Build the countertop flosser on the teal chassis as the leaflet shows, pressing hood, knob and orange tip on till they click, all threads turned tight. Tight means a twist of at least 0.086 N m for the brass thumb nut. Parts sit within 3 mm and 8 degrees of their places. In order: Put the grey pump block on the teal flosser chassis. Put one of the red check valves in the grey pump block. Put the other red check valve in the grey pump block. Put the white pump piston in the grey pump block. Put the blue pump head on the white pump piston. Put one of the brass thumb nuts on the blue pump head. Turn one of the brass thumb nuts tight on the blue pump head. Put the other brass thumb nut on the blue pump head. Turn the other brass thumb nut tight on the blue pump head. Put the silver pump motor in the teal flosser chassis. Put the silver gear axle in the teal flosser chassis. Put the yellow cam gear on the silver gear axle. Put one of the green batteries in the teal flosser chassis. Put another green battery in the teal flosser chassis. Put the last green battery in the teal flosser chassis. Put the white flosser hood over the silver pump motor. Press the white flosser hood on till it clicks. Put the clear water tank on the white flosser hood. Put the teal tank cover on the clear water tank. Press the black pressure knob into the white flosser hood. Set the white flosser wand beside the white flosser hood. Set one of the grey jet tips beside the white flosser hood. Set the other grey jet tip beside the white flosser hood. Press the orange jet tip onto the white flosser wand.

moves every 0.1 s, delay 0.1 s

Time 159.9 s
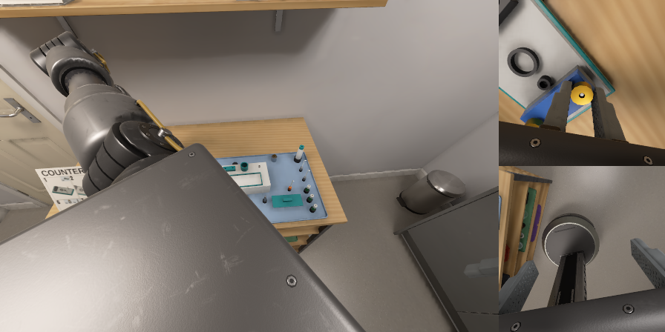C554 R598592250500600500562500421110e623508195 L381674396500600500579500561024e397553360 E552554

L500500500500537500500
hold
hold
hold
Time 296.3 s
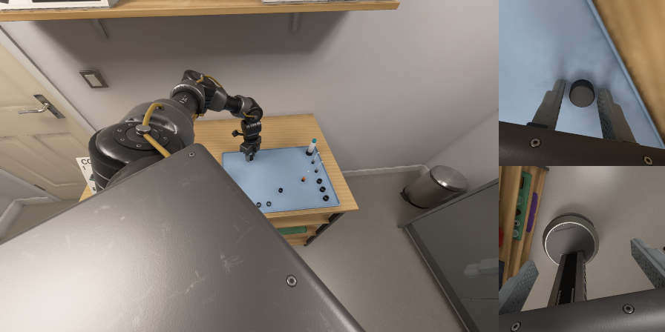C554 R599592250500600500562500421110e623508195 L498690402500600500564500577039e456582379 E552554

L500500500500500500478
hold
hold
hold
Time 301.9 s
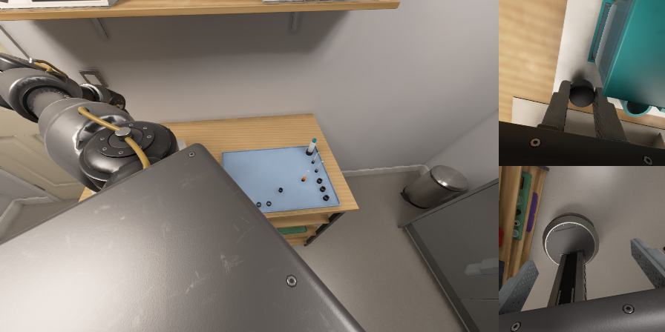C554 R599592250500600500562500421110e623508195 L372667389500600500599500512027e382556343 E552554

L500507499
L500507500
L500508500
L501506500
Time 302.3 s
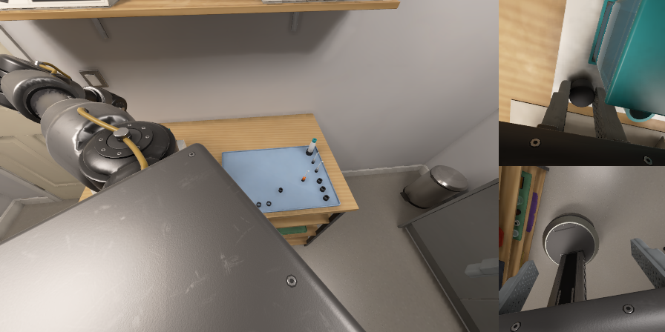C554 R599592250500600500562500421110e623508195 L372670389500600501599500512027e382557344 E552554

hold
hold
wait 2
L500504499
L500507499
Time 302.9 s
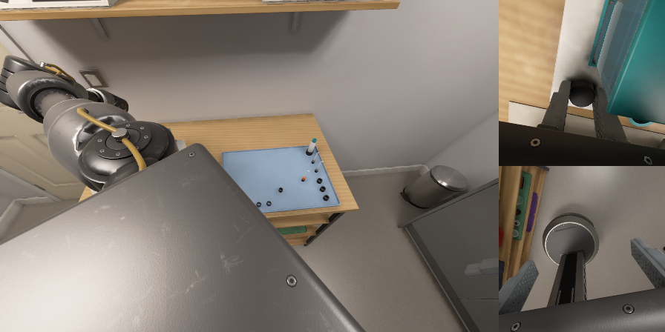C554 R599592250500600500562500421110e623508195 L372671389500600501599500512027e383558344 E552554

L500509499
L500512499499500500500
hold
L501510499
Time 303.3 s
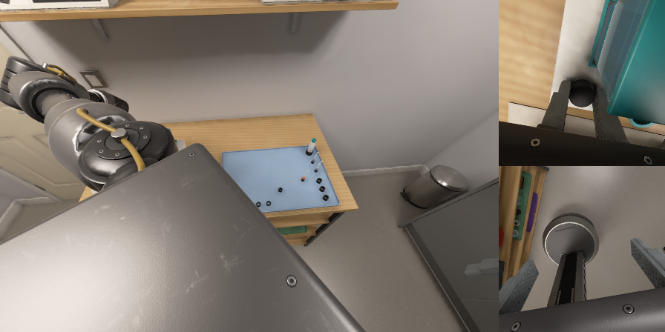C554 R598592250500600500562500421110e622508196 L371672390500600501599500512028e383559346 E552554

L501504500
L501500500
L501497500
L501495500
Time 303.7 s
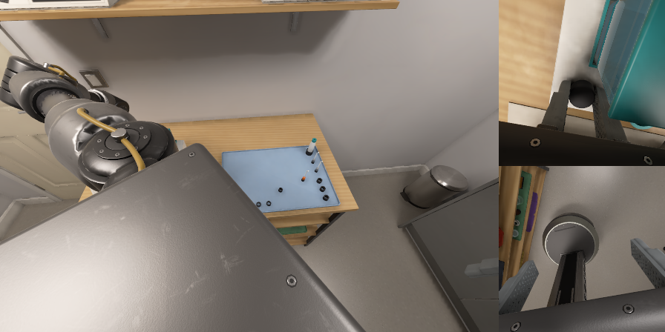C554 R598592250500600500562500421110e623508195 L372672389500600500599500512027e383558345 E552554

hold
L501495499
hold
hold
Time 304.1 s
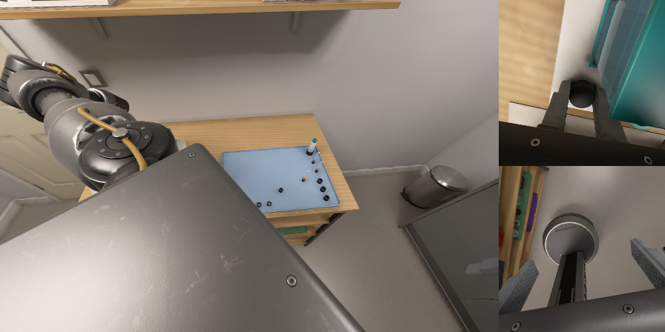C554 R599591250500600500562500421110e623508194 L372672389500600500599500512027e383558344 E552554

hold
L500496499500500499512
hold
hold
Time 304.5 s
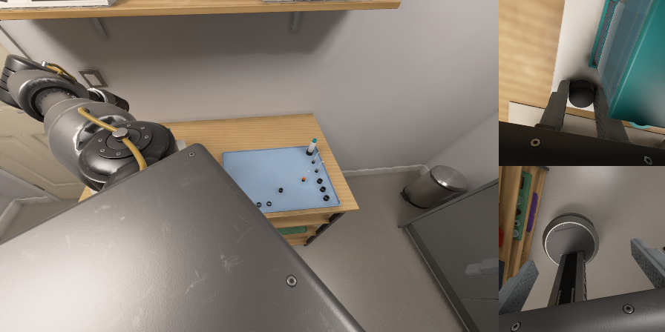C554 R599592250500600500562500421110e623508194 L372671389500600500599500512037e383558344 E552554

hold
L500495500
L500486501
L503477500
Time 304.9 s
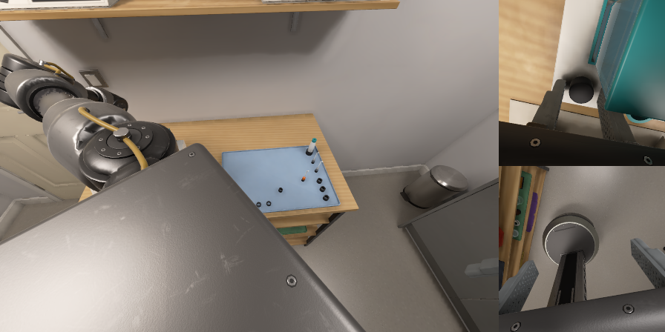C554 R599592250500600500562500421110e623508195 L372670389500600500599500512039e383557344 E552554

L508472499
L518472499500500500497
L528476500e495490492
L540483502e497494496
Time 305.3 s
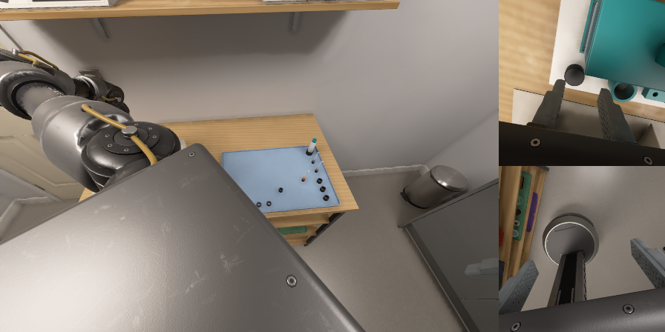C554 R599592250500600500562500421110e623508195 L376660389500600500599500512039e380551341 E552554

L549490503e502499503
L557496503e505502509
L561499503e510504515
L562500502e513505519
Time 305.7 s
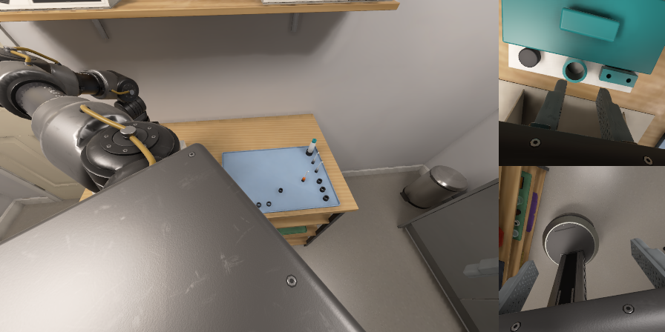C554 R599592250500600500562500421110e623508195 L395657390500600500599500512036e381551341 E552554

L562501501e516507522
L562500502e519508524
L561501502500501500500e521508527
L562501503e526508529
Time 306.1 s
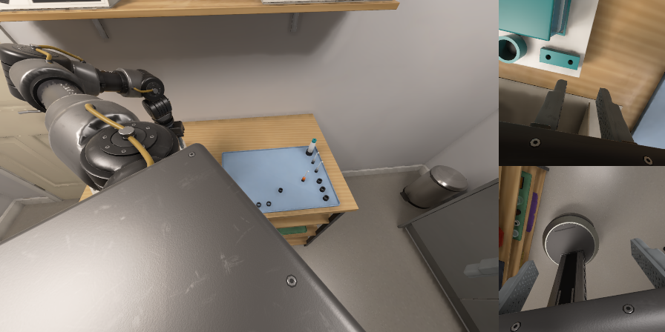C554 R599592250500600500562500421110e623508195 L418657391500600500599500512036e386553349 E552554

L562501503
L563501502
L562500502
L561500502
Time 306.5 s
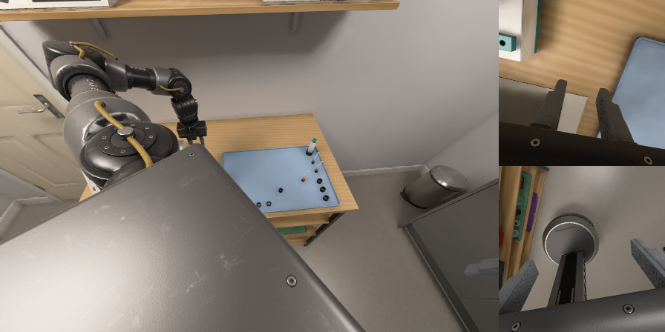C554 R599592250500600500562500421110e623508195 L442657391500600500599500511036e397556360 E552554

L562500502
L562501502
L562501502
L562501502e552503525
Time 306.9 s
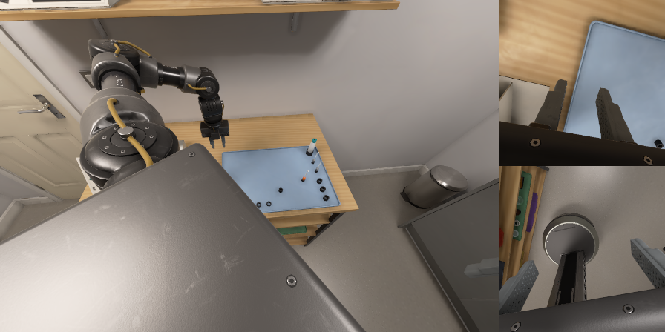C554 R599592250500600500562500421110e623508195 L465657392500600500599500511036e413559371 E552554

L562501502e554502522
L562500503
L562500502500501500500
L562500502
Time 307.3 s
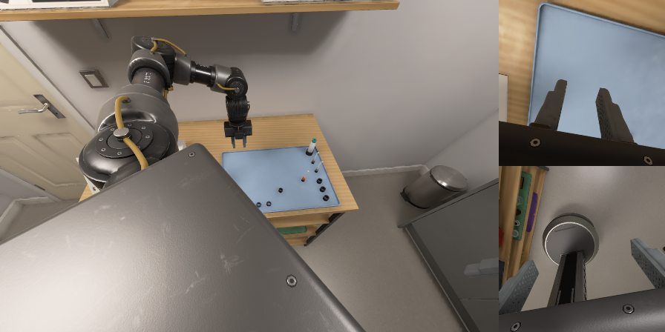C554 R599592250500600500562500421110e623508195 L488657393500600500599500511036e433560380 E552554

L562500502
L561501502
L561501502
L561501501
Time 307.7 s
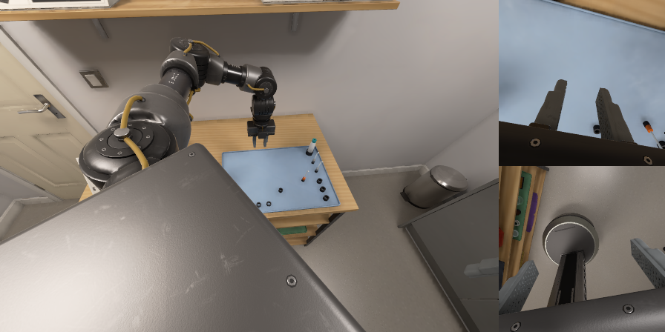C554 R599592250500600500562500421110e623508195 L511658394500600500599500510036e455563383 E552554

L562500502
L562500502
L562500502
L560501502
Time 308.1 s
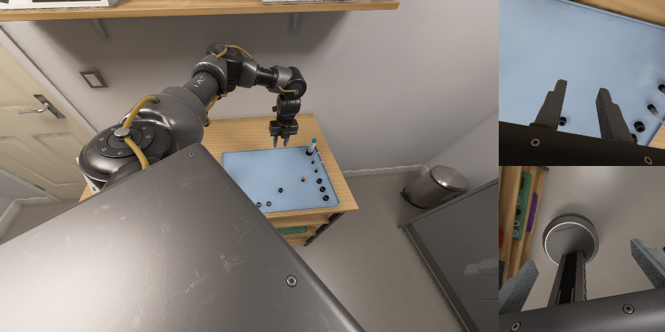C554 R599592250500600500562500421110e623508195 L535658395500600500599500510036e478565381 E552554

L558501502
L549500502
L536500501
L519500501
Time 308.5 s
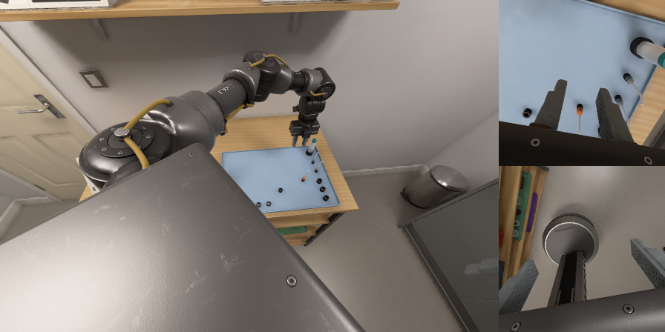C554 R598592250500600500562500421110e623508195 L555658395500600499599500510036e502567373 E552554

L508500500
hold
hold
hold
